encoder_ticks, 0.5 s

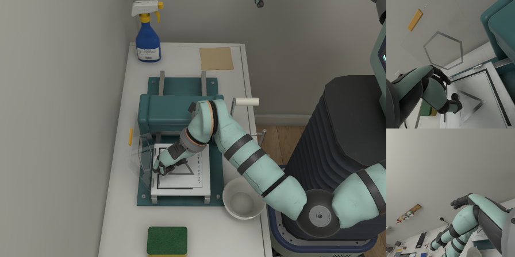R joints 98 59 -44 131 -143 72 -42, 411 37 497, 10 99 -13, 97 -13 -23, 81, tips 13 -10 103, 18 89 104, 3 90 105. L joints 62 31 -45 81 58 -110 111, 624 153 73, 0 0 -100, -88 -47 0, 15, tips 14 -20 91, 14 -59 92, 5 -37 62. Torso joints 233. Camera 585 547 840, -2 -56 -83, -100 0 2
3159,2715,1552,3541,422,2869,1574,81,13,-10,103,18,89,104,3,90,105,2758,2395,1532,2965,2709,794,3306,15,14,-20,91,14,-59,92,5,-37,62,233

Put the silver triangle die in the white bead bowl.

3159,2715,1552,3541,422,2869,1574,81,13,-10,103,18,89,104,3,90,105,2743,2387,1514,2940,2672,848,3285,16,14,-20,91,14,-59,92,5,-37,62,233
